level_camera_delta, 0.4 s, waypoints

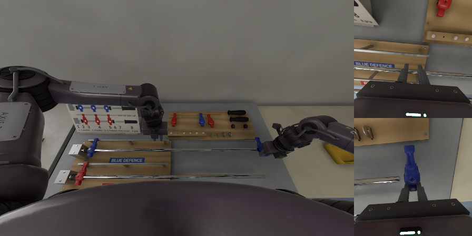R 454 633 196, 0 100 0, 100 0 1, 19. L -100 586 263, 0 100 -8, 100 0 0, 24. Base. Head 0 56. Camera 713, 0 83 56, 100 0 0

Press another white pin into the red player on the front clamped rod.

R500500500500500500492 L637543577510500500500 B500500500 E500500
